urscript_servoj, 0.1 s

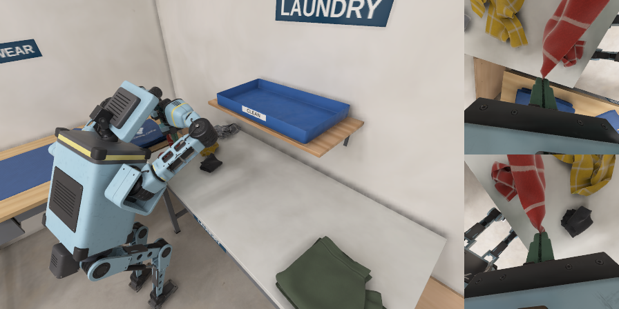R joints 153 29 -93 112 -66 91 21, 425 -88 203, 9 -1 -100, 88 -47 8, 2. L joints 138 28 -82 94 102 -102 -32, 522 114 196, 7 -1 -100, -98 18 -7, 2. Torso joints 321. Base. Camera -232 -961 860, 64 49 -59, 57 -82 -6
servoj([2.6753, 0.5084, -1.6171, 1.9555, -1.1452, 1.5922, 0.3631]) # right
rq_move(249) # right
servoj([2.4159, 0.4858, -1.4307, 1.6399, 1.7738, -1.7827, -0.5573]) # left
rq_move(251) # left
set_torso([0.321])
set_base([0.000, 0.000, 0.0000])

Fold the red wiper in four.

servoj([2.7060, 0.5210, -1.5669, 1.8823, -1.1226, 1.6643, 0.1664]) # right
rq_move(245) # right
servoj([2.5120, 0.4934, -1.4486, 1.6263, 1.8370, -1.7989, -0.4884]) # left
rq_move(255) # left
set_torso([0.323])
set_base([0.000, 0.000, 0.0001])
